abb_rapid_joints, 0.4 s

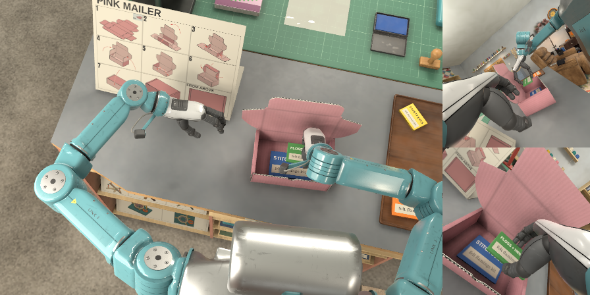R joints 90 23 -80 116 48 -97 82, 484 -32 105, 0 0 -100, 100 8 0, 50, tips 15 15 124, 21 80 125, 4 80 125. L joints 74 67 -67 93 145 -64 -67, 474 234 135, -7 -52 -85, -24 84 -49, 55, tips 15 -12 125, 21 -82 126, 4 -81 125. Torso joints 262. Base. Camera -19 97 1283, 37 8 -93, 22 -97 1
T_ROB_R: MoveAbsJ [89.6,22.6,-79.8,116.4,47.6,-96.7,82.3], vmax, fine, tool0;
T_ROB_R: g_MoveTo 49.5;
T_ROB_R: Set_thumb [15.2,15.2,124.0];
T_ROB_R: Set_index [21.3,79.7,125.4];
T_ROB_R: Set_middle [4.0,79.9,124.9];
T_ROB_L: MoveAbsJ [74.1,67.4,-66.7,92.6,145.2,-63.8,-66.8], vmax, fine, tool0;
T_ROB_L: g_MoveTo 55.2;
T_ROB_L: Set_thumb [15.3,-11.5,124.5];
T_ROB_L: Set_index [21.1,-82.1,125.5];
T_ROB_L: Set_middle [4.4,-81.4,125.3];
Set_torso [262.5];
Set_base [0.0,0.0,0.0];

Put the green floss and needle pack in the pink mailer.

T_ROB_R: MoveAbsJ [83.5,18.0,-86.8,111.8,38.2,-91.9,85.8], vmax, fine, tool0;
T_ROB_R: g_MoveTo 34.9;
T_ROB_R: Set_thumb [16.1,28.4,122.1];
T_ROB_R: Set_index [21.3,71.3,124.2];
T_ROB_R: Set_middle [4.1,74.5,123.9];
T_ROB_L: MoveAbsJ [73.9,67.3,-66.7,92.5,145.3,-63.7,-67.1], vmax, fine, tool0;
T_ROB_L: g_MoveTo 54.9;
T_ROB_L: Set_thumb [15.2,-11.6,124.5];
T_ROB_L: Set_index [21.2,-82.0,125.5];
T_ROB_L: Set_middle [4.4,-81.5,125.3];
Set_torso [263.8];
Set_base [-0.1,0.0,0.0];
